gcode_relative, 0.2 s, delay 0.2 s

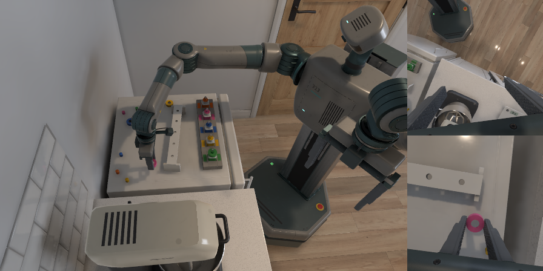R 725 -330 918, 1 0 -100, 65 76 0, 38. L 538 235 1351, 0 0 -100, 0 100 0, 128. Base. Camera 993 278 1940, -41 -45 -79, -77 64 3

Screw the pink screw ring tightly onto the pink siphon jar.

T1 G91 G1 X-42.9 Y-8.3 Z16.5 A-0.3 B-0.1 C10.6 S28.1
T2 G91 G1 X-0.3 Y-0.2 Z0.2
